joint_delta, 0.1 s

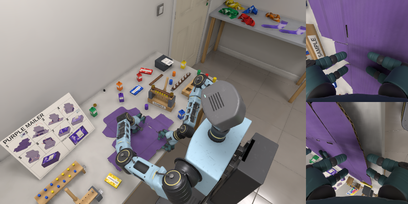R joints 76 38 -128 135 4 -67 -38, 332 -53 18, 54 31 -78, -83 34 -44, 38, tips 19 -27 112, 19 27 112, -19 28 112, -19 -27 112. L joints 62 7 -80 52 95 -58 -61, 529 -76 15, -4 -57 -82, 6 82 -57, 39, tips 19 28 112, 19 -27 112, -19 -27 112, -19 28 112. Torso joints 707. Base. Camera 2 480 1117, 40 -53 -75, -78 -63 2

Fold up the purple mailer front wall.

R544539482479494658323501t500500501i500503501m500497497r500500500 L491498502491503507489504t500506503i500500500m500500500r500506503 B500500500
